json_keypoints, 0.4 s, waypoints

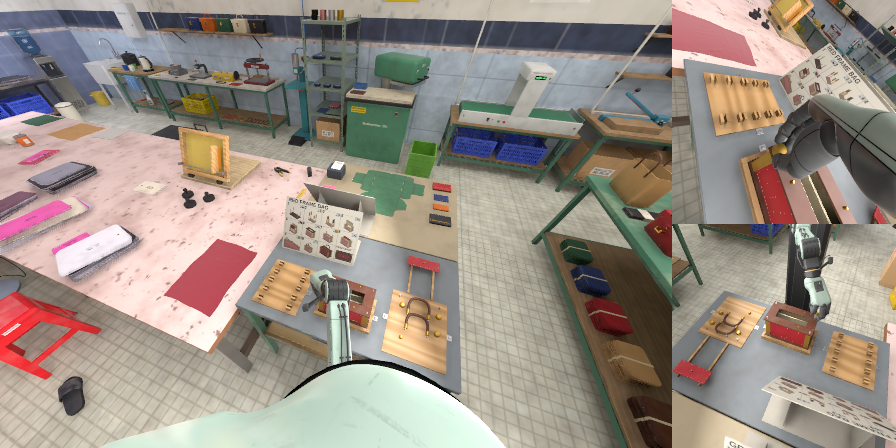R 476 259 157, -1 0 -100, 71 70 0, 16, tips 20 39 148, 31 74 150, 7 73 150, -13 49 69. Base. Head 23 46. Camera 104 31 1011, 64 27 -72, 39 -92 0
{"arm": {"points": [476.7, 259.0, 277.1, 463.2, 246.8, 157.2, 488.5, 271.8, 157.0], "thumb": [19.6, 38.8, 148.3], "index": [30.7, 73.8, 149.7], "middle": [7.4, 73.1, 149.6], "ring": [-13.3, 49.5, 69.0]}, "base": [0.0, 0.0, 0.000], "head": [0.401, 0.798]}

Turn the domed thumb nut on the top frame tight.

{"arm": {"points": [476.2, 259.0, 277.1, 466.1, 255.8, 157.0, 486.2, 262.6, 157.1], "thumb": [22.2, 51.1, 145.0], "index": [29.5, 67.1, 147.7], "middle": [7.2, 67.3, 147.4], "ring": [-13.3, 51.4, 67.3]}, "base": [-0.9, 0.0, 0.000], "head": [0.392, 0.798]}
